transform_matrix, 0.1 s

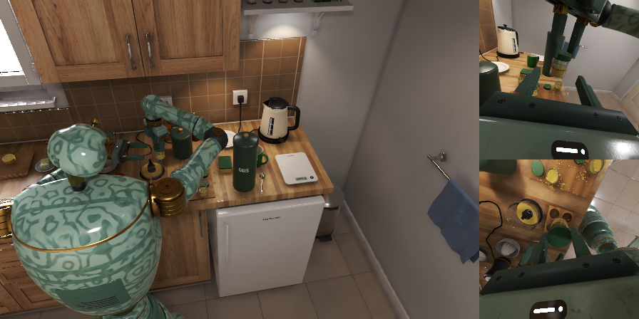R 466 -204 269, 1 0 -100, -86 -51 -1, 43. L 479 -133 237, -17 -99 0, -99 17 2, 70. Base. Camera -711 -297 1215, 73 -16 -67, -20 -98 2
right matrix: 0.507 -0.862 0.010 0.466 -0.862 -0.507 0.003 -0.204 0.002 -0.010 -1.000 0.269; gripper: 0.043
left matrix: 0.015 -0.986 -0.166 0.479 -0.005 0.166 -0.986 -0.133 1.000 0.015 -0.003 0.237; gripper: 0.070
base: 0.000 0.000 0.000

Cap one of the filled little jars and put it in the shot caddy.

right matrix: 0.601 -0.799 0.009 0.466 -0.799 -0.601 0.004 -0.201 0.002 -0.010 -1.000 0.274; gripper: 0.033
left matrix: 0.014 -0.985 -0.170 0.477 0.009 0.170 -0.985 -0.145 1.000 0.012 0.012 0.230
